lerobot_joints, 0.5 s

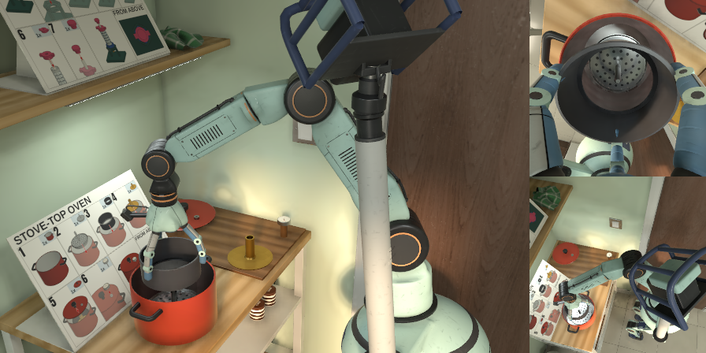R joints -32 20 94 -5 60 120, 422 260 178, -1 0 -100, 7 -100 0, 136, tips 0 -77 147, 67 37 147, -65 36 147. Torso joints 272. Base. Camera -399 1048 900, 52 -75 -42, -82 -57 0
{"j1.pos": -31.7, "j2.pos": 20.2, "j3.pos": 93.7, "j4.pos": -4.8, "j5.pos": 59.8, "j6.pos": 119.7, "grip.pos": 95, "thumb_x.pos": 0.0, "thumb_y.pos": -76.6, "thumb_z.pos": 147.0, "index_x.pos": 66.8, "index_y.pos": 36.5, "index_z.pos": 147.3, "middle_x.pos": -65.3, "middle_y.pos": 36.2, "middle_z.pos": 147.0, "t1.pos": 272.5, "forward.pos": 0.0, "left.pos": 0.0, "turn_left.pos": 0.0}

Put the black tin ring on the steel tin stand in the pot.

{"j1.pos": -31.0, "j2.pos": 25.1, "j3.pos": 98.6, "j4.pos": -5.3, "j5.pos": 49.6, "j6.pos": 120.0, "grip.pos": 85, "thumb_x.pos": 0.0, "thumb_y.pos": -62.2, "thumb_z.pos": 150.2, "index_x.pos": 53.8, "index_y.pos": 25.5, "index_z.pos": 151.4, "middle_x.pos": -49.8, "middle_y.pos": 21.9, "middle_z.pos": 150.5, "t1.pos": 272.5, "forward.pos": 0.2, "left.pos": -0.1, "turn_left.pos": 0.0}
